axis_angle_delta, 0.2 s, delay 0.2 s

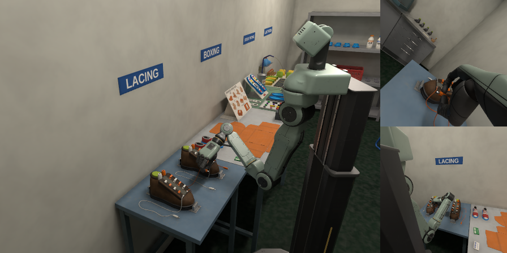R 468 -158 154, 31 12 -94, 60 74 29, 0, tips 22 45 128, 28 68 130, 8 54 77, -14 51 68. Base. Camera 508 1066 1002, 2 -90 -43, -100 -2 -1

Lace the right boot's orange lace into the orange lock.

position: -2.6 2.0 9.8; rotation: 0.79 -0.57 -0.24 12.3; thumb: 0.2 1.2 -0.6; index: 0.0 -1.3 -0.8; middle: 0.0 0.0 -0.1; ring: 0.0 0.0 0.0
base: 0.0 0.0 0.0
